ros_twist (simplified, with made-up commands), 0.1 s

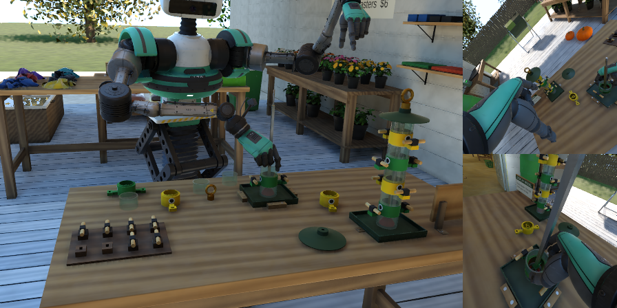R 516 48 109, -9 42 -90, 98 22 1, 33, tips 15 14 124, 15 78 126, 6 45 63, -10 43 56, -22 42 51. L 557 301 480, 0 -1 -100, -88 48 0, 72, tips 15 12 123, 15 -106 124, 6 -43 74, -10 -40 66, -21 -39 60. Base. Camera 1486 -736 546, -79 52 -31, 54 84 3

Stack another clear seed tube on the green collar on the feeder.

right_twist: {linear: {x: 0.000, y: 0.000, z: 0.000}, angular: {x: 0.00, y: 0.00, z: 0.00}}
right_gripper: {position: 0.027}
right_thumb: {thumb_x: -0.019, thumb_y: -0.105, thumb_z: 0.010}
right_index: {index_x: -0.010, index_y: 0.106, index_z: 0.010}
right_middle: {middle_x: 0.000, middle_y: 0.000, middle_z: 0.000}
right_ring: {ring_x: 0.000, ring_y: 0.000, ring_z: 0.000}
right_little: {little_x: 0.000, little_y: 0.000, little_z: 0.000}
left_twist: {linear: {x: 0.000, y: 0.000, z: 0.000}, angular: {x: 0.00, y: 0.00, z: 0.00}}
left_gripper: {position: 0.071}
left_thumb: {thumb_x: 0.000, thumb_y: 0.000, thumb_z: 0.000}
left_index: {index_x: 0.000, index_y: 0.000, index_z: 0.000}
left_middle: {middle_x: 0.000, middle_y: 0.000, middle_z: 0.000}
left_ring: {ring_x: 0.000, ring_y: 0.000, ring_z: 0.000}
left_little: {little_x: 0.000, little_y: 0.000, little_z: 0.000}
cmd_vel: {linear: {x: 0.000, y: 0.000}, angular: {z: 0.00}}
